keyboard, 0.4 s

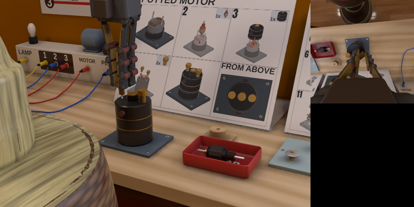R -84 269 862, 0 100 -1, -83 0 56, 18. Camera 411, -2 36 93, 100 5 0

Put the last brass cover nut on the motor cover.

> a1 f9 x6
